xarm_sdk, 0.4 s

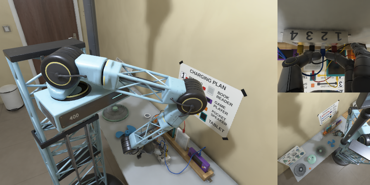R 249 426 61, 19 83 -52, -97 25 4, 9, tips 0 -19 157, 30 94 176, 0 13 162, -30 94 176. Base. Camera 670 -240 940, -59 63 -52, 72 69 2
arm.set_servo_cartesian([248.7, 425.8, 61.1, 175.5, 58.3, -108.3])
arm.set_gripper_position(51)
arm.move_thumb(0.0, -18.9, 156.9)
arm.move_index(30.3, 94.1, 176.5)
arm.move_middle(0.0, 13.5, 161.5)
arm.move_ring(-30.3, 93.9, 176.1)
base.move(0.0, 0.0, 0.0)

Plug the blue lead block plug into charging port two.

arm.set_servo_cartesian([248.7, 426.0, 57.9, 175.5, 58.3, -108.3])
arm.set_gripper_position(0)
arm.move_thumb(0.0, -8.5, 151.3)
arm.move_index(30.3, 94.2, 176.4)
arm.move_middle(0.0, -3.2, 151.0)
arm.move_ring(-30.3, 94.9, 176.1)
base.move(0.1, 0.0, 0.0)
